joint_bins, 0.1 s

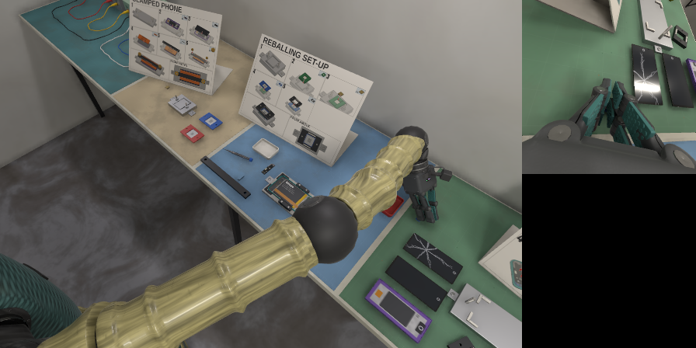R joints 104 40 31 42 99 88 112, 827 -791 33, -39 -55 -74, -87 48 11, 6. Torso joints 546. Base. Camera 218 -550 856, 52 26 -81, 44 -90 -1

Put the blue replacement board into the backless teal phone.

128 128 128 127 128 128 127 18 128 128 128 128
